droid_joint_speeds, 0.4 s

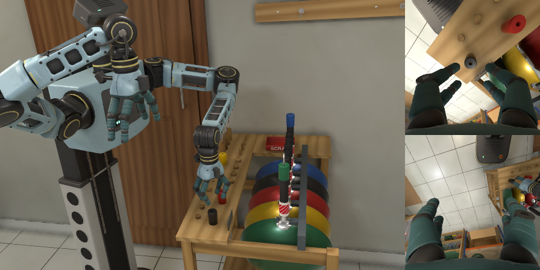R joints 153 59 -117 107 127 -109 -44, 369 -273 493, 0 0 -100, 0 100 0, 112, tips 19 -66 131, 19 66 131, -19 66 131, -19 -66 131. L joints 81 26 -105 107 -104 75 143, 386 44 108, 0 1 -100, 52 86 1, 42, tips 18 29 131, 19 -29 131, -19 -29 131, -19 30 131. Torso joints 733. Base. Camera 946 -973 847, -45 80 -40, 88 46 -8

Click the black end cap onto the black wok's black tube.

[0.00, 0.00, 0.00, 0.00, 0.00, 0.00, 0.00, 0.00, 0.000, 0.000, 0.000, 0.000, 0.000, 0.000, 0.000, 0.000, 0.000, 0.000, 0.000, 0.000, 0.00, 0.00, 0.00, 0.00, 0.00, 0.00, 0.00, 0.62, 0.000, 0.000, 0.000, 0.000, 0.000, 0.000, 0.000, 0.000, 0.000, 0.000, 0.000, 0.000, 0.000, 0.000, 0.000, 0.000]
